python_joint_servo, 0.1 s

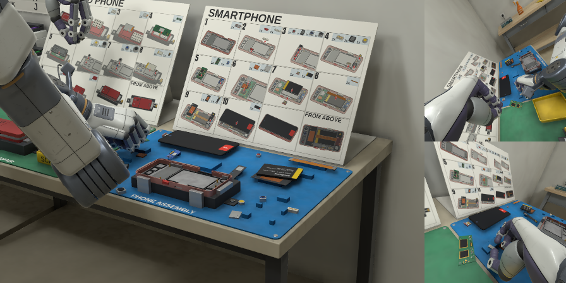R joints 31 13 -47 86 -26 -101 119, 615 -185 15, 49 -10 -87, 20 -95 22, 4, tips 17 33 106, 19 60 108, 7 44 74, -10 40 66, -22 39 60. L joints 75 5 -48 44 -88 81 123, 664 -38 228, -5 -20 -98, -3 98 -20, 0, tips 14 -39 123, 22 -48 125, 4 -49 124, -12 -51 122, -28 -53 110. Torso joints 726. Base. Camera -652 -806 561, 88 31 -36, 32 -95 -1
right.servo_j([0.543, 0.228, -0.827, 1.501, -0.450, -1.759, 2.081])
right.gripper.move(0.004)
right.move_thumb(0.017, 0.033, 0.106)
right.move_index(0.019, 0.060, 0.108)
right.move_middle(0.007, 0.044, 0.074)
right.move_ring(-0.010, 0.040, 0.066)
right.move_little(-0.022, 0.039, 0.060)
left.servo_j([1.313, 0.079, -0.840, 0.760, -1.533, 1.414, 2.139])
left.gripper.move(0.000)
left.move_thumb(0.014, -0.039, 0.123)
left.move_index(0.022, -0.048, 0.125)
left.move_middle(0.004, -0.049, 0.124)
left.move_ring(-0.012, -0.051, 0.122)
left.move_little(-0.028, -0.053, 0.110)
torso.move(0.726)
base.move(0.000, 0.000, 0.000)

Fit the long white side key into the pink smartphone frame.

right.servo_j([0.538, 0.236, -0.813, 1.505, -0.425, -1.747, 2.067])
right.move_index(0.018, 0.060, 0.108)
right.move_middle(0.006, 0.043, 0.074)
left.move_thumb(0.014, -0.042, 0.122)
left.move_index(0.022, -0.050, 0.125)
left.move_little(-0.028, -0.052, 0.110)
